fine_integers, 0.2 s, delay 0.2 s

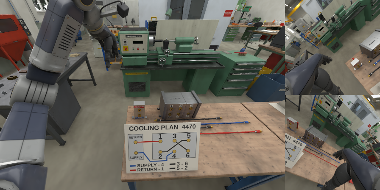R 347 -469 1365, 0 0 -100, 100 0 0, 96, tips 15 -12 123, 21 106 124, 4 106 125, -13 107 122, -28 104 102. L 566 171 1441, 0 0 -100, -100 0 0, 96, tips 15 12 123, 21 -106 124, 4 -106 125, -13 -107 122, -28 -104 102. Base. Head 5 39. Camera 118 3 1611, 78 6 -63, 8 -100 0
34680,-46895,136487,-22185,-22181,-12,9600,1493,-1202,12307,2112,10563,12425,394,10632,12533,-1256,10667,12163,-2815,10435,10223,56610,17083,144065,-22213,22212,45,9600,1507,1199,12309,2107,-10565,12424,401,-10619,12530,-1251,-10691,12154,-2811,-10437,10222,0,0,0,791,6749

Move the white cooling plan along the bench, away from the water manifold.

34773,-46823,136484,-22200,-22193,-5,9600,1492,-1200,12307,2112,10562,12425,393,10631,12533,-1256,10666,12164,-2815,10434,10224,56711,17163,144018,-22219,22216,29,9600,1507,1199,12309,2107,-10565,12423,401,-10619,12530,-1251,-10691,12154,-2811,-10437,10222,1246,-5089,923,791,6749
